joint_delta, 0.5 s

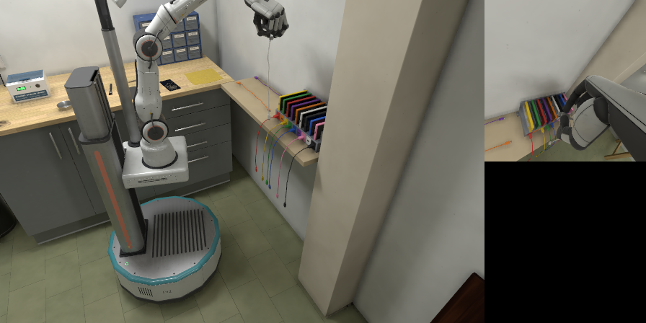R joints -11 0 62 -51 98 12, 598 46 1313, 13 9 -99, 85 -53 6, 1, tips 24 50 155, 26 81 158, 9 64 89, -14 61 79, -32 59 72. Torso joints 392. Base. Camera 241 -1273 1728, 13 78 -61, 98 -18 -1

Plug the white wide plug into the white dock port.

R460554436540493453499t501510495i502491495m500500500r500500500l500500500 B500500500
